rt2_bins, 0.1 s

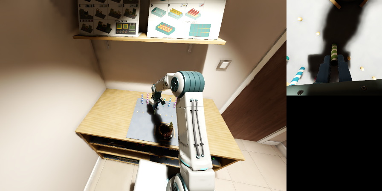R 584 176 895, 1 0 -100, -74 68 -1, 13. Base. Camera 6 167 1550, 73 15 -66, 20 -98 0

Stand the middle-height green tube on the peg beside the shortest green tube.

0 129 128 134 128 128 128 232 128 128 128
